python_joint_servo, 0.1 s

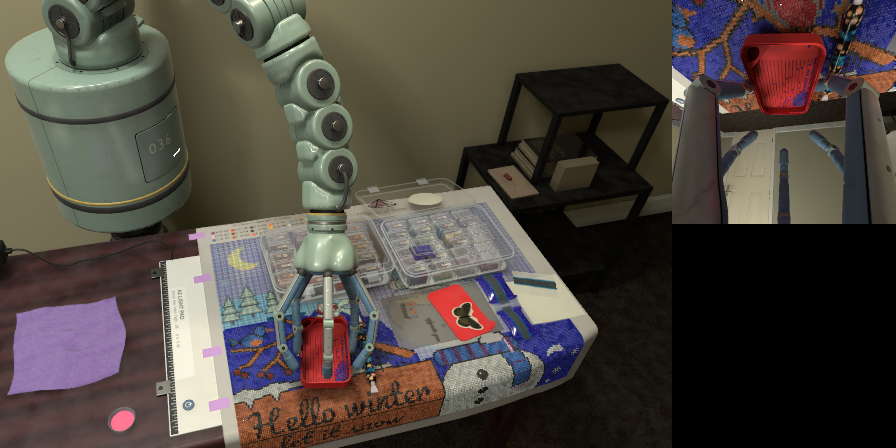R joints -7 24 13 18 -85 11 81, 633 -259 819, 29 -54 -79, 82 -29 50, 101, tips 0 -73 191, 69 -22 191, 28 39 191, -29 39 192, -47 -15 192. Torso joints 176. Camera 833 -714 1544, -30 68 -67, 90 43 4
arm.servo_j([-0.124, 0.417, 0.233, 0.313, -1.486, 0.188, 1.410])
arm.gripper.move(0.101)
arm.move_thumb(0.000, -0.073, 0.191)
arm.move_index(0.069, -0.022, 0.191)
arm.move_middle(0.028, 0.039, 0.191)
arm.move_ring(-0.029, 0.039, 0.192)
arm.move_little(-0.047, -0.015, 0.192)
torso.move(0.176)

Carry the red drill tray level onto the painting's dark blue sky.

arm.servo_j([-0.123, 0.422, 0.252, 0.318, -1.544, 0.190, 1.476])
arm.gripper.move(0.086)
arm.move_thumb(0.000, -0.057, 0.192)
arm.move_index(0.045, -0.017, 0.191)
arm.move_middle(0.028, 0.038, 0.191)
arm.move_ring(-0.028, 0.039, 0.192)
arm.move_little(-0.046, -0.015, 0.192)
